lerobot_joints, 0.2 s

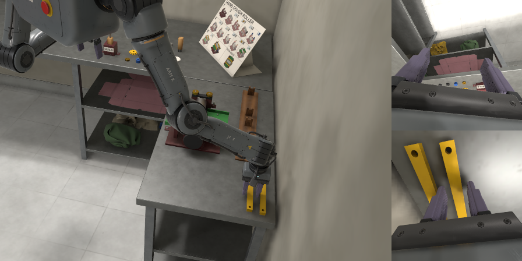R joints 5 26 20 49 -42 -55 -22, 351 -535 25, 0 1 -100, -57 82 1, 38. L joints -28 -10 16 132 4 -93 -12, 285 323 252, 17 3 -99, -19 98 0, 94. Torso joints 659. Base. Camera -590 -967 1084, 62 48 -62, 67 -74 10
{"right_j1.pos": 4.8, "right_j2.pos": 25.5, "right_j3.pos": 19.8, "right_j4.pos": 48.8, "right_j5.pos": -42.2, "right_j6.pos": -55.3, "right_j7.pos": -21.8, "right_grip.pos": 40, "left_j1.pos": -27.6, "left_j2.pos": -9.9, "left_j3.pos": 15.8, "left_j4.pos": 131.7, "left_j5.pos": 4.5, "left_j6.pos": -92.9, "left_j7.pos": -12.0, "left_grip.pos": 100, "t1.pos": 658.7, "forward.pos": 0.0, "left.pos": 0.0, "turn_left.pos": 0.0}

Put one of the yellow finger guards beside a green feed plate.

{"right_j1.pos": 5.8, "right_j2.pos": 25.8, "right_j3.pos": 18.4, "right_j4.pos": 46.0, "right_j5.pos": -40.2, "right_j6.pos": -53.5, "right_j7.pos": -23.3, "right_grip.pos": 40, "left_j1.pos": -27.6, "left_j2.pos": -9.9, "left_j3.pos": 15.7, "left_j4.pos": 131.7, "left_j5.pos": 4.5, "left_j6.pos": -92.9, "left_j7.pos": -12.0, "left_grip.pos": 100, "t1.pos": 658.7, "forward.pos": 0.0, "left.pos": 0.0, "turn_left.pos": 0.0}
